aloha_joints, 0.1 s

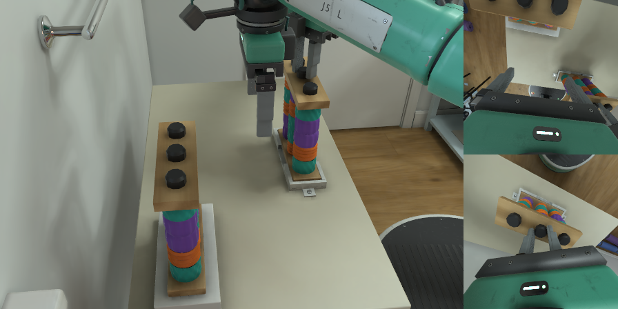R joints 102 10 -89 91 -78 93 -140, 541 63 220, 0 0 -100, -66 75 0, 27. L joints 106 46 -90 88 100 -101 -130, 632 294 271, 0 1 -100, 11 -99 -1, 110. Torso joints 526. Base. Camera 646 881 616, 4 -80 -59, -100 -4 -2
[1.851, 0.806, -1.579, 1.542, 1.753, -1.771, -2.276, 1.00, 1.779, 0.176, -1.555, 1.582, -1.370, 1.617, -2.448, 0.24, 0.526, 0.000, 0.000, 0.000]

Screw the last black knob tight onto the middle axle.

[1.850, 0.805, -1.579, 1.541, 1.752, -1.771, -2.276, 1.00, 1.799, 0.177, -1.580, 1.582, -1.351, 1.594, -1.941, 0.00, 0.526, 0.000, 0.000, 0.000]
